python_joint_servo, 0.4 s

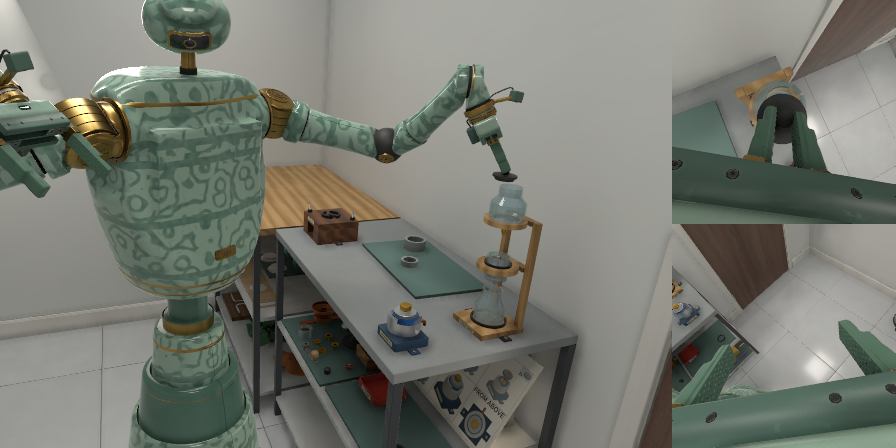R joints -35 62 93 143 -105 106 -26, 277 -376 473, 71 28 -64, 40 -92 4, 110. L joints 68 46 -24 85 92 -136 -99, 574 463 414, 47 20 -86, 41 -91 1, 18. Torso joints 422. Base. Camera 978 -705 673, -57 75 -34, 79 62 5
right.servo_j([-0.613, 1.079, 1.619, 2.498, -1.837, 1.856, -0.447])
right.gripper.move(0.110)
left.servo_j([1.186, 0.809, -0.410, 1.484, 1.605, -2.372, -1.721])
left.gripper.move(0.018)
torso.move(0.422)
base.move(0.000, 0.000, 0.000)

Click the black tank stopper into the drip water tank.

right.servo_j([-0.613, 1.081, 1.619, 2.496, -1.837, 1.856, -0.446])
left.servo_j([1.194, 0.767, -0.384, 1.415, 1.510, -2.328, -1.810])
left.gripper.move(0.000)
base.move(0.000, 0.000, -0.001)
